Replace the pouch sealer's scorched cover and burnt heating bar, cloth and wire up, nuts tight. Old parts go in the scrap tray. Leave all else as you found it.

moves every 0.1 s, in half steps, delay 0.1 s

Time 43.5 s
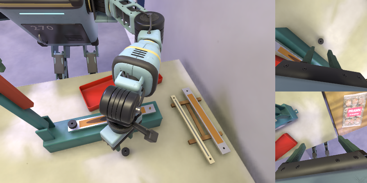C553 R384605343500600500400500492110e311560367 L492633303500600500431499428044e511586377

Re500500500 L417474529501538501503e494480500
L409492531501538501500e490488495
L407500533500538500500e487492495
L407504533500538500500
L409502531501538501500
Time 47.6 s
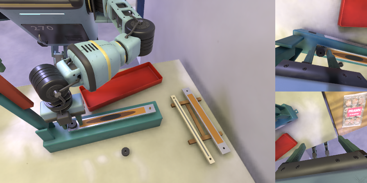C553 R384605343500600500400500492110e311561367 L450638317500600500595500530039e503589372

hold
hold
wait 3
L501500501500476500500
L501500501500450500500
L501500501500422500500
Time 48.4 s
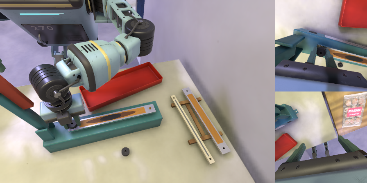C553 R383605343500600500400500492110e311561367 L450638317500600500593500537028e503589372

L501500501500400500500e503496503
L501500501500390500500
L501500501500388500500e503494503
L501500501499388501500
L503500503497388500500
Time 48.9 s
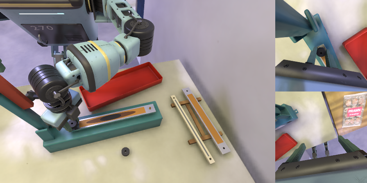C553 R383605343500600500400500492110e311560367 L450638317500600500530500595028e503588372

L503500503499388499500e501494501
L503500503499388499500
L503500503499390499500
L503500503499390499500e506496503
L503500503499388499500
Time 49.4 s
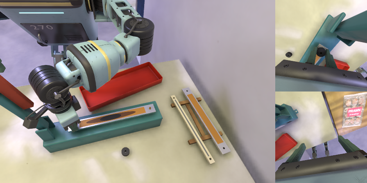C553 R383605343500600500400500492110e311560367 L450638317499600501433499574028e503588372

L501500504497388497500
L501500504497388497500e503490503
L501500504500388497500
L501500504500388497500
L501500504500394497500e497492500
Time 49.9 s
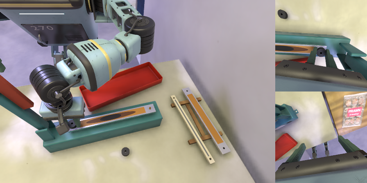C553 R384604343500600500400500492110e311560367 L450638317499600500402499478028e503587372

L501500504500412497500
L501500504500436497510
L501500504501468499500
L500498503501498499500
L500500500500530497500
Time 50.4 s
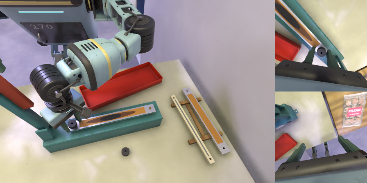C553 R384605343500600500400500492110e311560367 L450638317499600500438500421038e503586373

L500500500499558499500
L499500501500584500500e501500499
L500500500501600501500
L500500500501608499500
L500496497500610500500e496496498
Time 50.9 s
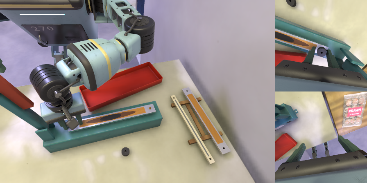C553 R383605343500600500400500492110e311561367 L450638317500600500405500470038e503587372

L500502500501610499500
L500500500500610500500
L500504503503610500500
L500498500500610500500e499498499
L500500500500610500500
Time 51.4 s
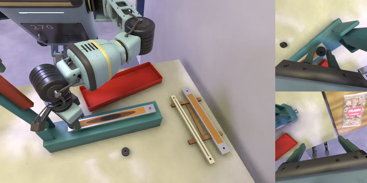C553 R384605343500600500400500492110e311560367 L450638317500600500426500567038e503588372

L500500500500610500500
L501502499501610499500
L500500500501610499500e499500499
L499500501500610500500
L500498500500610500500
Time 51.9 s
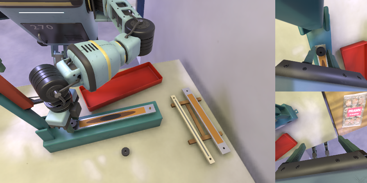C553 R384605343500600500400500492110e311560367 L450638317500600500521500598038e503588372

L501496499500610500500e500498500
L500502500503612500500
L500500500503610500500
L500502500500610500500e499498499
L500500500500610500500
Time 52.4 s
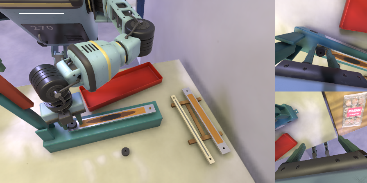C553 R384605343500600500400500492110e311560367 L450637317500600500595500531038e503589372

L500500500500608500500
L499502501500592500500
L500500500500572500500
L500498500500540500500
L500500500500512500500
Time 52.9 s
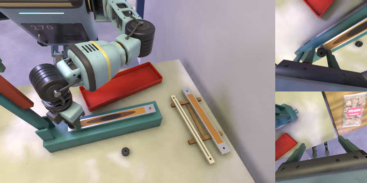C553 R384605343500600500400500492110e311560367 L450638317500600500583500445038e503590372

L500500500500502500500
L500500500500500500462
hold
L500500500
hold
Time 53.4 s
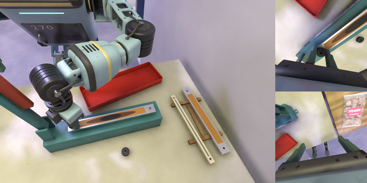C553 R384605343500600500400500492110e311560367 L450638317500600499580499440028e503590372

hold
hold
L499500501501470501500e499492499
L499500501500438500500
L499500501500414500500
L500500500500398500500
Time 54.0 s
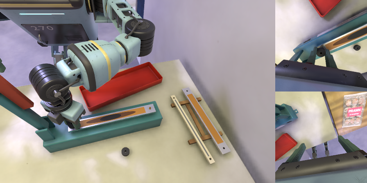C553 R384605343500600500400500492110e311561367 L450638317500600500595500467028e503589372

L500500500499392501500e499496499
L500500500499390501500
L500500500499390501500
L503500500499388501500e504494502
L503500500497390500500
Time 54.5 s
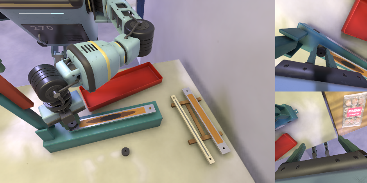C553 R383605343500600500400500492110e311560367 L450637317500600501577500564028e503589372

L503500500497390500500
L503500500497388500500e501494501
L504500502497388500500
L504500502497390500500
L503500503499390499500e506500503
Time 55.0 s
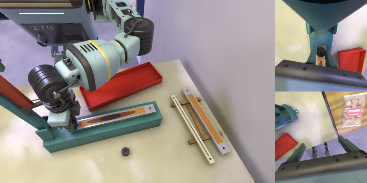C553 R383605343500600500400500492110e311560367 L450637317500600501483499599028e503588372

L504500504499390499500
L504500504499390499500e501492501
L504500504499390499500
L503500506499390499500
L503500506499390499500e503494500
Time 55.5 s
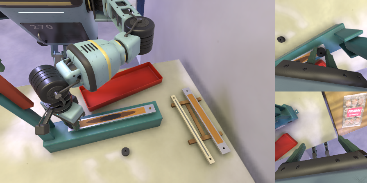C553 R384605343500600500400500492110e311559367 L450637316499600500406499535028e503587372

L503500506500390497500
L503500506500390497500
L501500507500392497500e501494501
L500500506500406497500
L500500506500426497510
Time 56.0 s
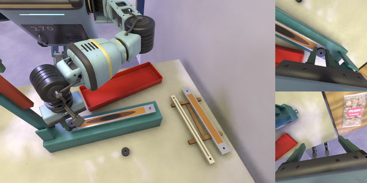C553 R384605343500600500400500492110e311561367 L450637317499600500421499438028e503586372

L500500506501462499500
L500500503501496499500
L500500500500530500500
L500500500500558500500e501498501
L501500499501584499500
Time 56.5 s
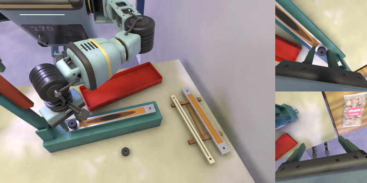C553 R384605343500600500400500492110e311561367 L450637317500600500427500432038e503587372

L500500500501602499500
L500502500500608500500e499500499
L500500500500610500500
L500498500500610500500
L500502500503610500500
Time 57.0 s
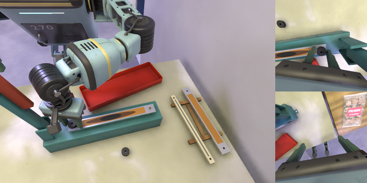C553 R384605343500600500400500492110e311560367 L450637317500600500402500522038e503586372

L500500500501610499500e500502500
L500500500500610500500
L500498500500610500500e499498499
L500500500500610500500
L500502500500612500500
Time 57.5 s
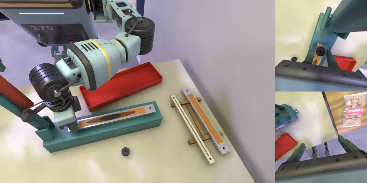C553 R384604343500600500400500492110e311560367 L450637317500600500469500595038e503588372

L500502500501610499500
L500498500501610499500e500500500
L500500500503610500500
L500500500501610501500e500498500
L499498499500610500500
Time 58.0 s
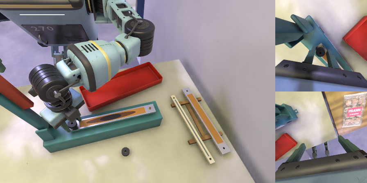C553 R384605343500600500400500492110e311561367 L450637317500600501567500575038e503589372

L500500500500612500500
L500502500500610500500
L500500500500610500500e500496500
L500500500500608500500
L500500500500592500500
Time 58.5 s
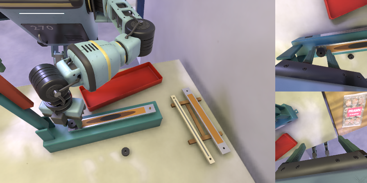C553 R384604343500600500400500492110e311560367 L450637317500600500598500480038e503589372

L500502500501572499500
L500500500500540500500
L500500500
L500500500500502500500
L500500500500500500462
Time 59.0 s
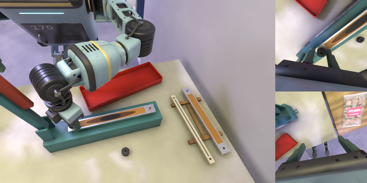C553 R384605343500600500400500492110e311560367 L450637317500600499580500440038e503590372

hold
hold
hold
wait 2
L499500501501470501500
L499500501500438500500e500496500
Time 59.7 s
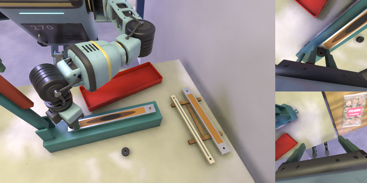C553 R384605343500600500400500492110e311560367 L450637317500600499582500442027e503590372

L499500501500414500500
L500500500500398500500e501498501
L500500500500390500500
L500500500500390500500e503496503
L501500501499390501500
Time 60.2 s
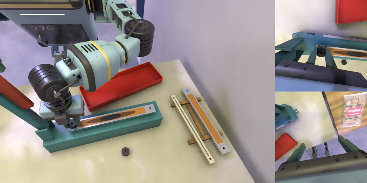C553 R383605343500600500400500492110e311561367 L450637317500600500596500528027e503590372

L501500501499390501500
L501500501500390500500e503496503
L501500501500388500500
L501500501500390500500
L503500503499390499500e503494503
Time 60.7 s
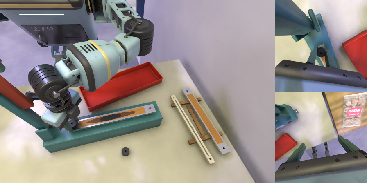C553 R383605343500600500400500492110e311561367 L450637317500600500525500597027e503589372

L503500503499390499500
L503500503497390500500
L503500503497390500500e506496503
L503500503499390499500
L503500503499390499500
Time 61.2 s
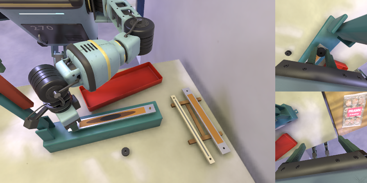C553 R384605343500600500400500492110e311560367 L450637317500600500429500570027e503588372

L501500504499390499500e503492503
L501500504500390500500
L501500504500390500500
L501500504500388500500e500492500
L501500504500392500500
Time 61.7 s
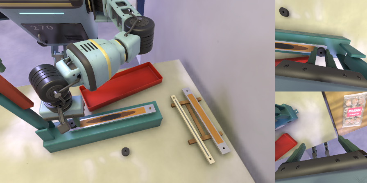C553 R384605343500600500400500492110e311560367 L450637317500600500404500474026e503587372

L501500504499406499500
L501500504500428500512
L500500503500462500500
L500500500500496500500
L500500500500530500500
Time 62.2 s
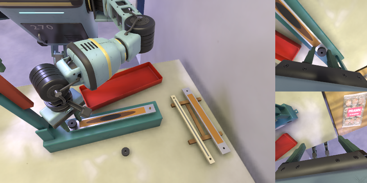C553 R384605343500600500400500492110e311560367 L450637317500600500438500421038e503586372

L500500500500558500500e499494499
L500500500500584500500
L500498500501602499500
L500498500501608499500
L500502500500610500500e499500499
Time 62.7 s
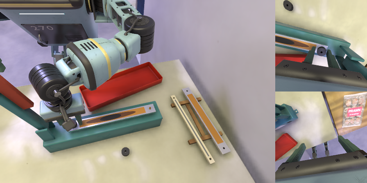C553 R384604343500600500400500492110e311561367 L450637317500600500402500481038e503586372

L500500500500610500500
L500498500500610500500
L500502500503610500500
L501500499501610499500e500504500
L500500500500610500500
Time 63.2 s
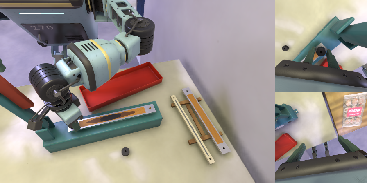C553 R384605343500600500400500492110e311560367 L450637317500600500433500575038e503588372

L500498500500610500500e499498499
L500500500500610500500
L500500500500610500500
L500502500501610499500e499504499
L500500500501610499500
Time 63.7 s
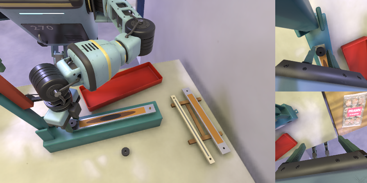C553 R384605343500600500400500492110e311560367 L450637317500600500531500595038e503589372

L500500500500612500500e499496499
L500500500501610501500
L500500500501610501500
L500502500500610500500
L500500500500610500500e499498499
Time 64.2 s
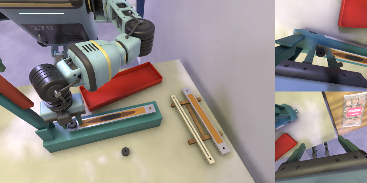C553 R384605343500600500400500492110e311560367 L450637317500600500598500521038e503589372

L500500500501608499500
L500498500500592500500
L500500500500572500500
L500500500500540500500
L500500500500514500500
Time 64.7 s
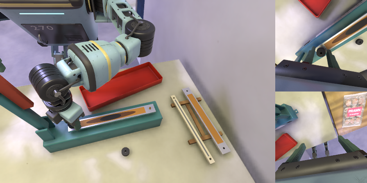C553 R384605343500600500400500492110e311560367 L450637317500600500581500442038e503590372

L500500500
L500500500500498500462
hold
L500500500500500500500
hold
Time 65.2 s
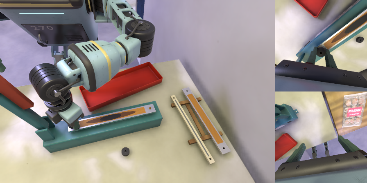C553 R384605343500600500400500492110e311560367 L450637317500600500580500440026e503590372

hold
hold
L499500501500470500500
L499500501500438500500e501496501
L500500500500414500500
L500500500500398500500e501496501
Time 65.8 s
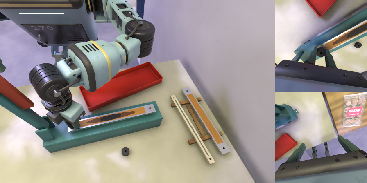C553 R384605343500600500400500492110e311561367 L450637317500600500592500460026e503590372

L500500500500390500500
L500500500499390499500e503496503
L500500500499390499500
L503500500499390499500e503496503
L503500500499390499500
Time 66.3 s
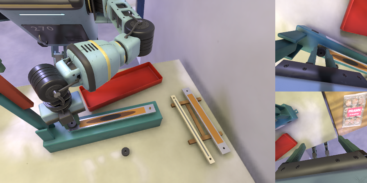C553 R384605343500600500400500492110e311561367 L450637317500600501583500556026e503589372

L503500500499388499500e501494501
L503500500499390499500
L504500502497390497500
L504500502497388497500e501492501
L503500503499390499500
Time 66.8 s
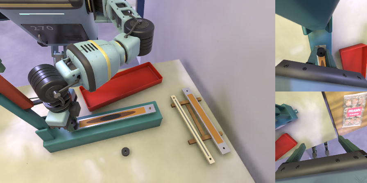C553 R383605343500600500400500492110e311561367 L450637317499600501494499600026e503589372

L503500503499390499500
L504500504499390499500e504496502
L504500504499390499500
L503500506500390497500
L503500506500390497500e503494503
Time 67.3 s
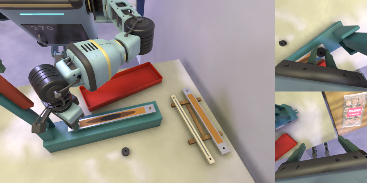C553 R383605343500600500400500492110e311561367 L450637317499600500411499545026e503587372

L503500506500388497500
L503500506500390497500e501492501
L500500506500394497500
L500500506500406497500
L500500506500426497512e497490500
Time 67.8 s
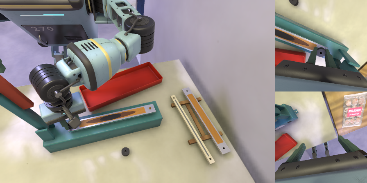C553 R384605343500600500400500492110e312561367 L450637317499600500416499446026e503586372

L500500506501460499500
L499500501500496500500
L500502500500530500500
L501500499500558500500
L500500500501584499500
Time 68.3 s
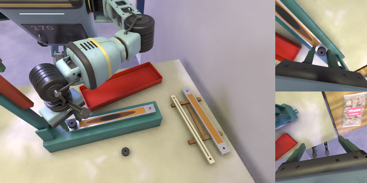C553 R384605343500600500400500492110e311561367 L450637317499600500431500427038e503586372

L500500500501602499500e496502498
L500500500500610500500
L500500500500610500500
L501504501501610499500e501504499
L499498499500610500500
